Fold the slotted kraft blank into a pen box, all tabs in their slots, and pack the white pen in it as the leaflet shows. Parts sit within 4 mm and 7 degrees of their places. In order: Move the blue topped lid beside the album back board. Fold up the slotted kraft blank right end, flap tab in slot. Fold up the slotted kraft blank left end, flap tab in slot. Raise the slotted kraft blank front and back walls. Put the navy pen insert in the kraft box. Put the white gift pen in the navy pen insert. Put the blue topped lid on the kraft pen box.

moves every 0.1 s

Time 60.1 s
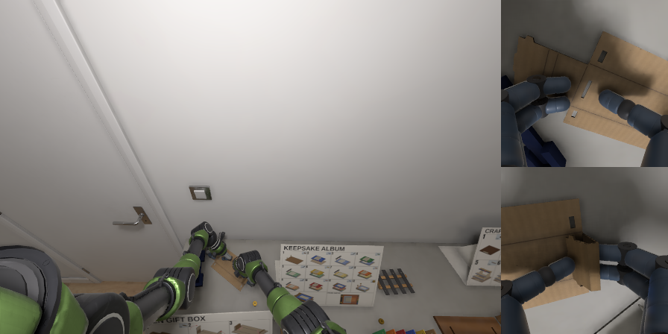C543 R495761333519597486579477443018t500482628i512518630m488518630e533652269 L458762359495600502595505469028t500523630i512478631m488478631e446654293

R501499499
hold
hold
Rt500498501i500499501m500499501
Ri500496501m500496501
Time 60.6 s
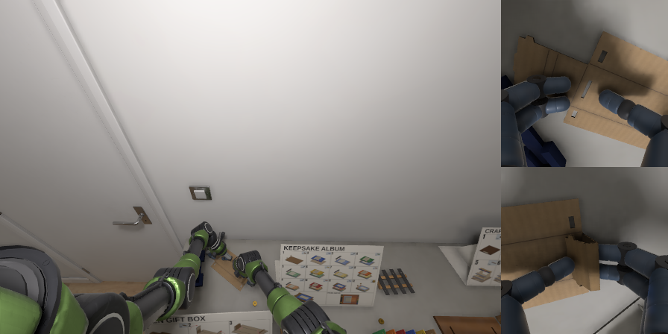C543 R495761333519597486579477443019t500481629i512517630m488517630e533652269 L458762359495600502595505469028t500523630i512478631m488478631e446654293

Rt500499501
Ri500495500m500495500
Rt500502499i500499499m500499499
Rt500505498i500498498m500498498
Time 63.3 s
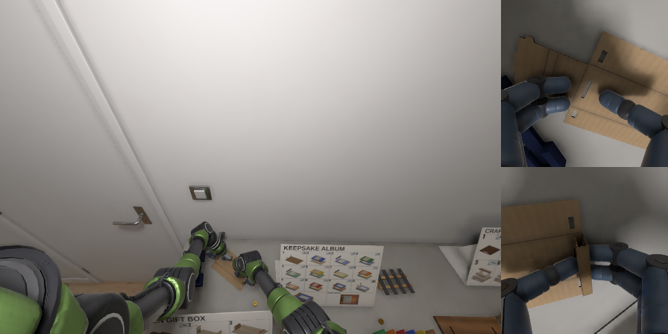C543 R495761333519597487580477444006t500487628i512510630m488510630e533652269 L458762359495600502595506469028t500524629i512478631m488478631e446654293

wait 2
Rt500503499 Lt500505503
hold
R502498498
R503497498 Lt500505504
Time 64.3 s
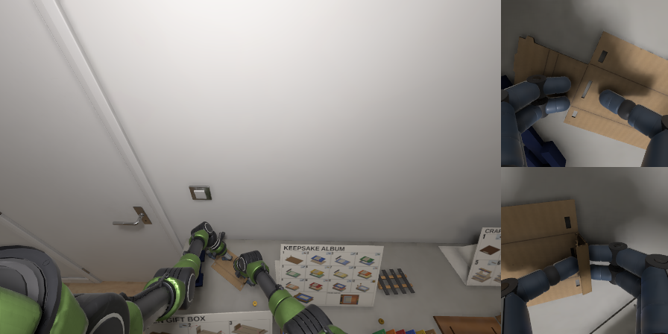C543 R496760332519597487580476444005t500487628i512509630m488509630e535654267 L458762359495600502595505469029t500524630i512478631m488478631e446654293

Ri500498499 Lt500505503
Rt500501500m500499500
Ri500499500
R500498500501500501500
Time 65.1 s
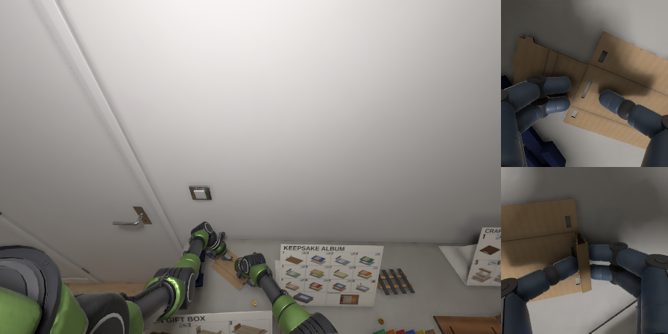C543 R496760332513599491581485443007t500486628i512511630m488511630e538656263 L458762359495600502595505469028t500524630i512478631m488478631e446654293

R503500497509500513500t500496500i500505500m500505500
R505501496510500514500t500494500i500507500m500508500 Lt500504503
R504501496506500508500t500494502m500506501
R502501499501500501500t500495502m500503501
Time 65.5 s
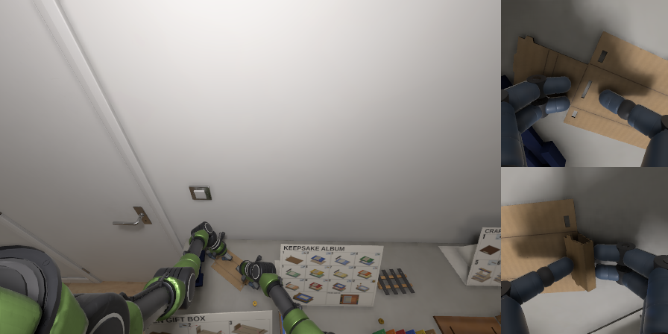C543 R496760332498600501581502442021t500479628i512517630m488518630e544660254 L458762359495600502595505469028t500523630i512478631m488478631e446654293

R498501502495500493500
R496501503491500487500t500500501
R495501503489500485500t500501500 Lt500505503
R496501502489500485500
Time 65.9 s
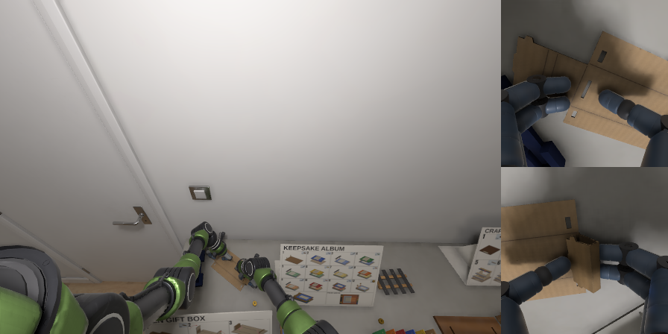C543 R496761333510599493581488443024t500477630i512519630m488519631e539657262 L458762359495600502595506469028t500523630i512478631m488478631e446654293

R497500501492500489500t500502499
R499499500t500504498i500498500m500498499
Rt500505497i500497499m500496498
Rt500504498
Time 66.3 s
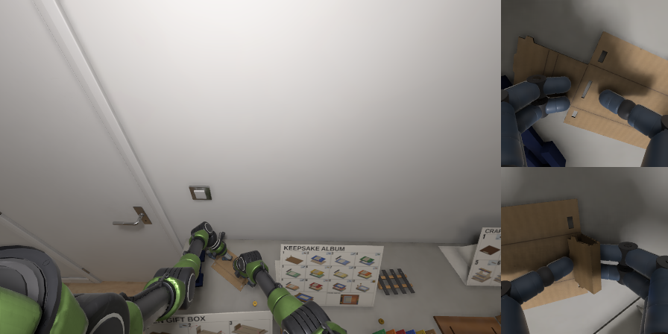C543 R495761333519597486579476444019t500481628i512518630m488517630e534652269 L458762358495600502595505469028t500524630i512478631m488478631e446654293

Rm500497499
Rt500500501i500499500m500499500
hold
Rt500499501i500500501
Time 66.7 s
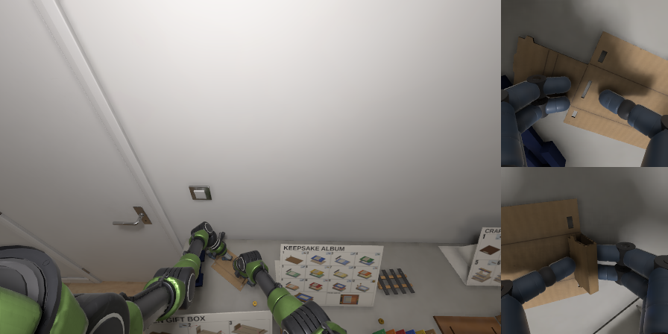C543 R495761333519597486579476444016t500482628i512516629m488516630e533652269 L458762359495600502595505469028t500524630i512478631m488478631e446654293

R500499500
hold
hold
Rt500499501m500500501
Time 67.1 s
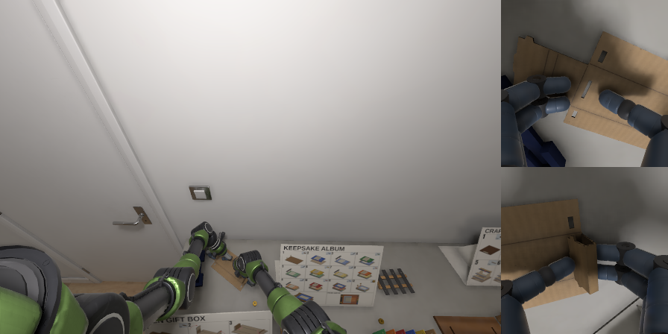C543 R495761333519597486579476444017t500482628i512516630m488516630e533652269 L458762359495600502595505469028t500523630i512478631m488478631e446654293

Rt500501500m500499500
Rt500503499i500498499m500497499
R501499499t500506497i500496498m500495498
Ri500495498
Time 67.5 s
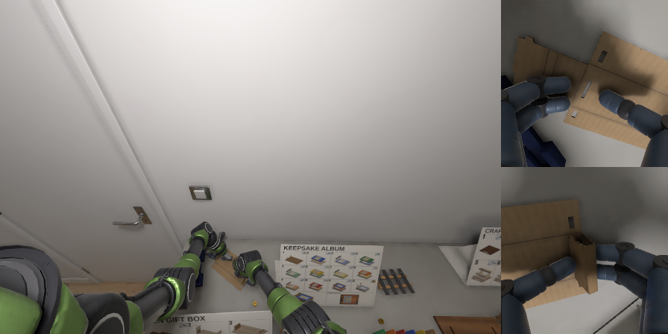C543 R495761333519597486579476444013t500484628i512515630m488514630e533652269 L458762359495600502595505469028t500523630i512478631m488478631e446654293

Rt500505498m500495498
Ri500496499
Rm500496499
Ri500497499m500496499
Rt500503500i500497499
R500500500
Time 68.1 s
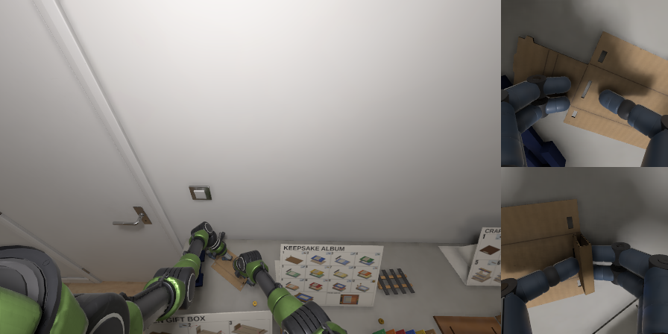C543 R495761333519597486579476444007t500487627i512512629m488511630e533653269 L458762359495600502595505469028t500523630i512478631m488478631e446654293

Ri500496499m500496498
Rt500503499m500495498
hold
Lt500504502
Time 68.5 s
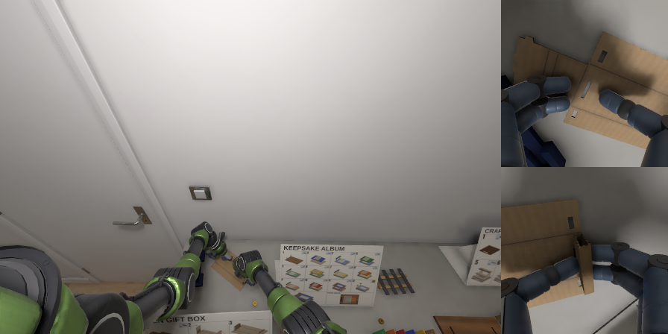C543 R495761333519597486579476444006t500487628i512511629m488511630e533652269 L458762359495600502595505469028t500523630i512478631m488478631e446654293

Rt500504499
hold
hold
R500500500501500501500t500502499m500496499 L500499496t500504503
R499500500502500502500t500501500i500497499m500497499 L500494495499500500500
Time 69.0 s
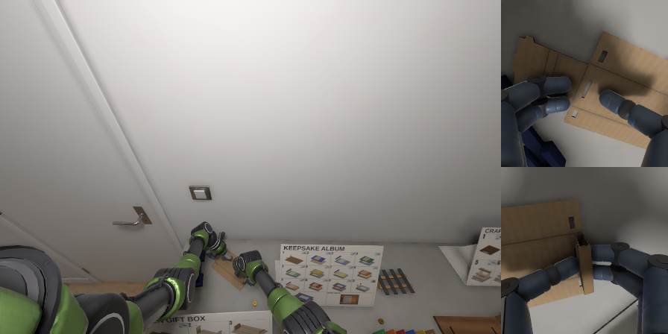C543 R495761333519597487579477444006t500487628i512511629m488511630e534652269 L458762358495600502595506469029t500525630i512478631m488478631e446655293

Rt500500501i500498499m500498499 L501490489498501497500
R501500499m500498500 L501487483496502493500t500501501
R507499495500499500500i500499500m500499500 L499488476495502486500t500497498
R515499492500497499500t500499500 L498490473494501481500
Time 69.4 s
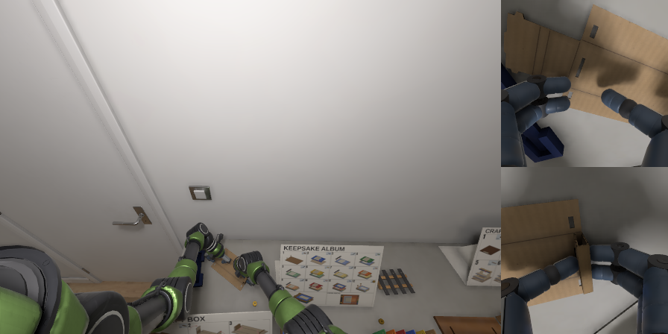C543 R496760333518598488580479444008t500486629i512511630m488511630e535653267 L458758352506600497594494467030t500525631i512478631m488478631e445657287

R525500489500493498500 L499494479495501484500
R532500489500490498500i500500499
R536500489501487497500i500500499 L501498497499500497500
R536500491501485497500t500502500i500499500
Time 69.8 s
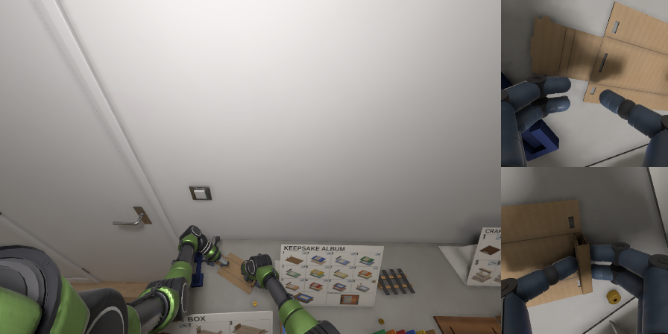C543 R507761329522597491586477454009t500485629i512512629m488511630e541658260 L458757348517598494593482467029t500524630i512478631m488478631e443657286

R531500493501485498500t500502499
R524500496500488498500t500503499i500498499m500498499
R514500497500492499500t500502499i500498499
hold
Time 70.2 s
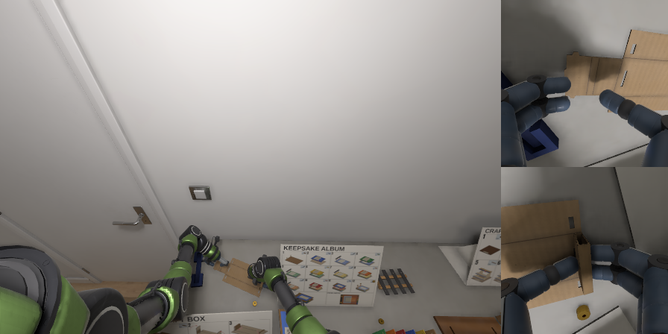C543 R514761328524597495591475466008t500486629i512511630m488511630e545660256 L458757348517598494593482467029t500524630i512478631m488478631e442657286

Rt500501500m500499500
hold
Ri500499500 L501499498
hold
Rt500501500
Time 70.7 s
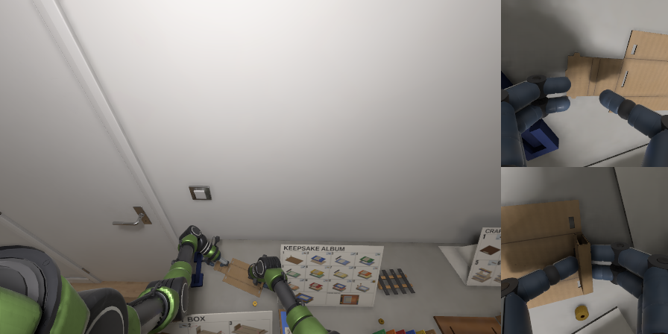C543 R514761328524597495591475467008t500486629i512512630m488511630e545660255 L458757348517598494593482467029t500524630i512478631m488478631e443657286

R501500499t500500501
Rt500499500
Ri500499500m500499500
R502500498t500500499i500500501m500500501
Ri500499500
Rt500502500m500499500
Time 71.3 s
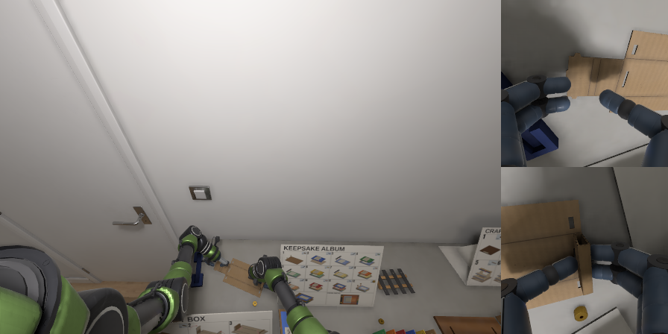C543 R515761328525597495591475467009t500485629i512512631m488511631e545660255 L458757348517598494593482467029t500524630i512478631m488478631e443657286

R501500499m500499499
hold
hold
R501500499503500503500t500501500 L500506502501501500500
R501500499506500506500t500500499i500499500 L499513504501502499500
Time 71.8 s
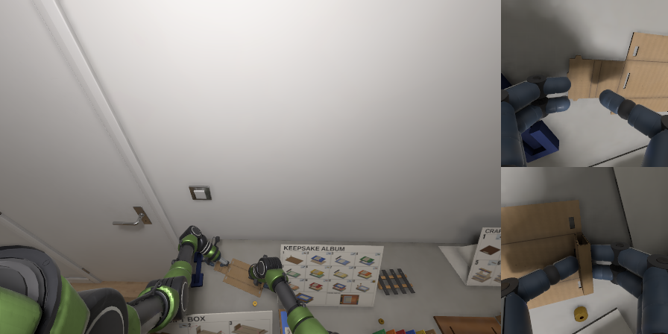C543 R515761328523597497591477466008t500486629i512512631m488511631e546660255 L458758349517598494592482466029t500524630i512478631m488478631e443657287

R500501499507499509500t500499500i500501500m500501500 L499515504
R500501499506499509500t500497500i500502500m500502500 L499512502501501500500
R499503499504499509500t500496500i500504500m500504500
R498503500503500508500t500495500i500505500m500505500 L500502499
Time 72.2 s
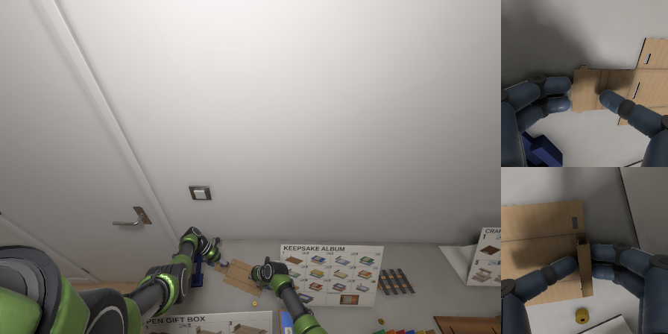C543 R514762328512599503593489466014t500483629i512514631m488514631e548661250 L457762350517598495592482465028t500524630i512478630m488479630e441653294

R499504500t500493500i500509500m500510500 Li500499500m500499500
R499505499m500508500
R500504499t500494501
Lm500499501
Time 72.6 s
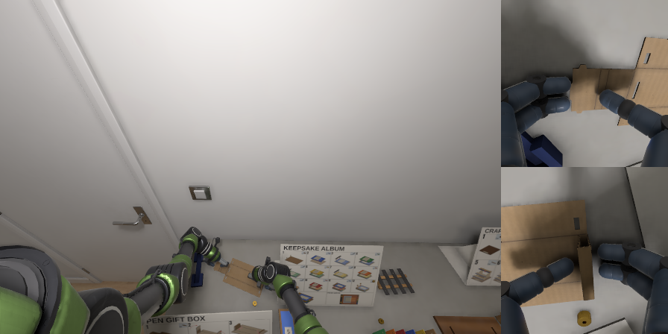C543 R513763329509600504594493466024t500481627i512522631m488522631e549661250 L457762350517598495592482465029t500524630i512478630m488478630e441653295

Rt500493503 Li500499501m500499501
Rt500493504
Rt500492504
Rt500492505
R500503499t500491505 L501500499m500498502
Rt500491505 L503500498
R500504499t500490505 L505500497
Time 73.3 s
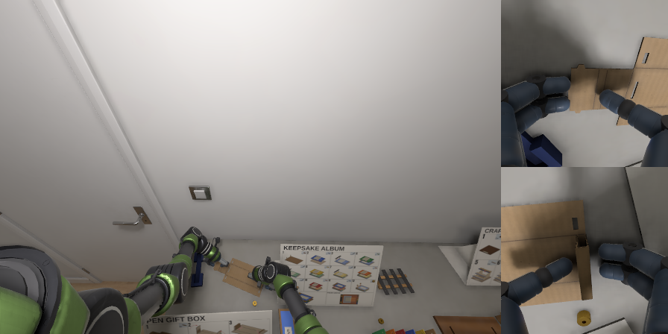C543 R513762329508600504594493466026t500479627i512522631m488522631e549661251 L458762350517598495592483465029t500524630i512478631m488478631e441653295

L505500497
Rt500489506 L505499497m500500501
L505496497
Rt500488507 L505493497i500502499m500503500
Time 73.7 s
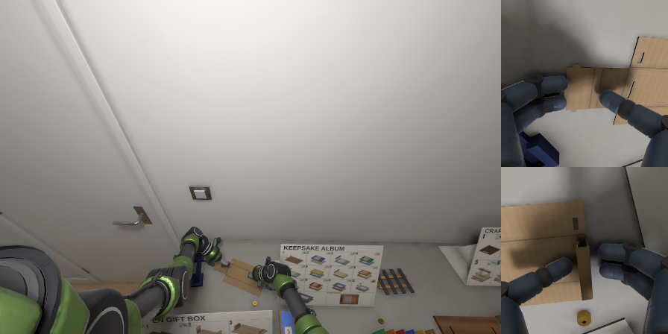C543 R514762329508600504594494466026t500479628i512522631m488522631e549661251 L459761350516599495592483465033t500524630i512475632m488474632e442654293

R500504499500500499500t500487507 L506490497i500504498
L508489496i500505498m500506498
Rt500486507 L511490495i500506498m500507498
Rt500486506 L512492494i500507497m500509497
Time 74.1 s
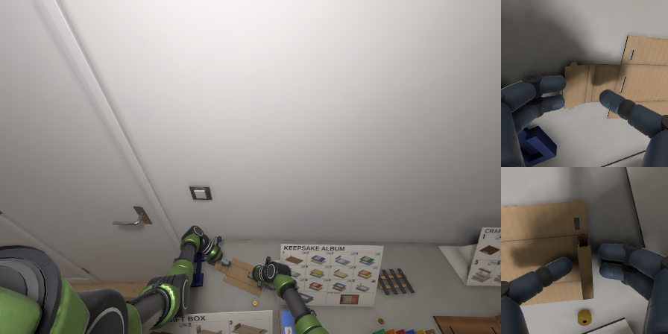C543 R514762330508600505594494466026t500479629i512522631m488522631e549661251 L460758350516599495592483465034t500524630i512473632m488472632e443657288

Rt500485506 L512495494i500508497m500510497
L505498496i500508497m500511497
Rt500485506 L494501501i500506498
Rt500485506 L485505504i500503500m500505501
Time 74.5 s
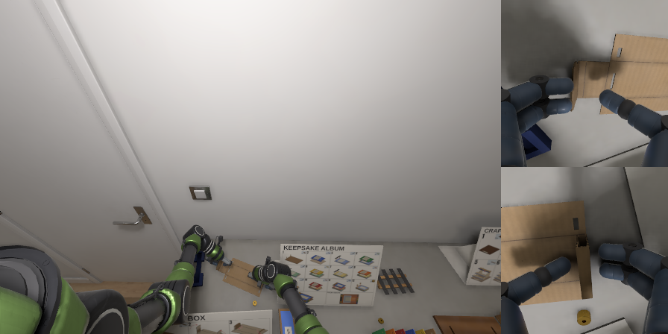C543 R513762330508600505594494466028t500477629i512522631m488522631e549661251 L461756349516599495592483465025t500524630i512481629m488482628e443658286

L482510506i500500501
L487513504i500497502m500500502
L494514502i500496502m500499502
R500506498 L499511500m500496501
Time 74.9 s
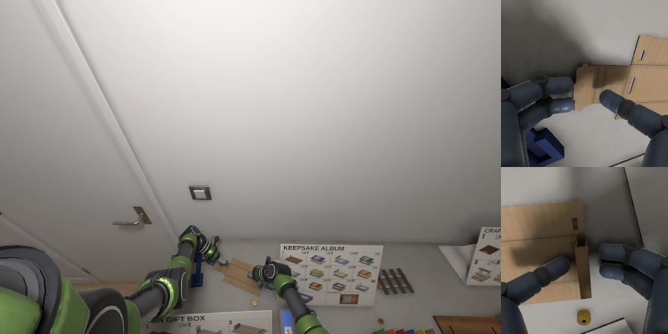C543 R513762330508600505594494466028t500477629i512522631m488522631e549661250 L457760351517598495592482465026t500524630i512480630m488482630e441654293

Rt500486506 Lm500496501
Li500499500m500496501
Lm500498500
L500500500
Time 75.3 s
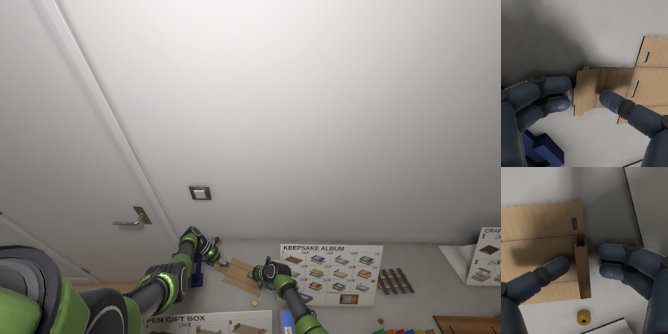C543 R513762330508600505594494466029t500476629i512522631m488522631e549662251 L457762351517598495592482465029t500524630i512478631m488478631e440653296

hold
hold
R500505498 L502501499500500502500t500495500i500504500m500504500
R500504498t500487506 L503502499500500505500t500494500i500505500m500505500
